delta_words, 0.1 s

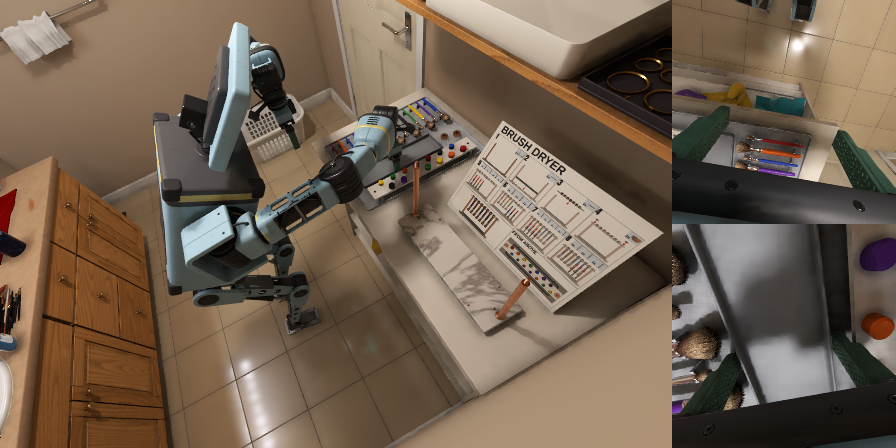R 19 884 821, -1 100 0, 43 0 -90, 97. L -296 690 830, 0 100 0, -40 0 92, 110. Base. Camera 906, -17 82 54, 98 20 0

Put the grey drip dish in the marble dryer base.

R away 1 close 40 L right 0
